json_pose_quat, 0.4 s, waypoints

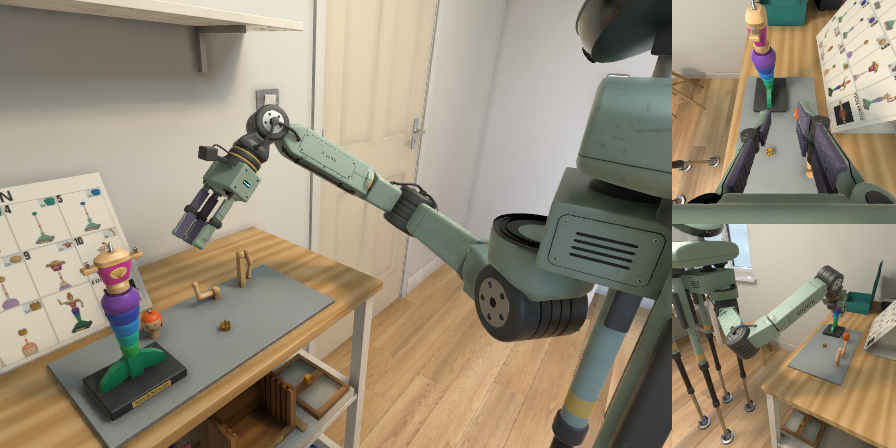R 750 152 206, 8 70 -71, 99 -11 0, 33. Base. Camera 214 548 498, 48 -79 -39, -84 -54 5
{"arm": {"position": [0.750, 0.152, 0.206], "rotation": [0.255, -0.686, -0.618, -0.287], "gripper": 0.033}, "base": [0.000, 0.000, 0.000]}

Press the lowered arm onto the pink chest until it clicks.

{"arm": {"position": [0.788, 0.003, 0.155], "rotation": [0.266, -0.684, -0.609, -0.301]}}
